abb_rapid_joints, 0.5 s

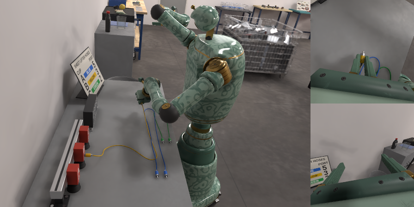R joints 129 3 75 141 5 -136 106, 286 -584 460, 83 -53 -16, -49 -84 24, 110. L joints 64 31 -83 117 -148 71 -4, 399 -21 76, 19 -54 -82, -94 -33 0, 14. Torso joints 335. Base. Camera 514 1323 813, -13 -87 -48, -99 9 10
T_ROB_R: MoveAbsJ [129.0,2.9,75.4,141.0,5.3,-135.8,105.5], vmax, fine, tool0;
T_ROB_R: g_MoveTo 110.0;
T_ROB_L: MoveAbsJ [63.9,30.5,-82.6,117.1,-147.8,70.6,-4.4], vmax, fine, tool0;
T_ROB_L: g_MoveTo 13.5;
Set_torso [334.9];
Set_base [0.0,0.0,0.0];

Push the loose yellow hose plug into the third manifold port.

T_ROB_L: MoveAbsJ [65.1,31.1,-78.2,115.8,-158.5,79.7,11.9], vmax, fine, tool0;
T_ROB_L: g_MoveTo 0.4;
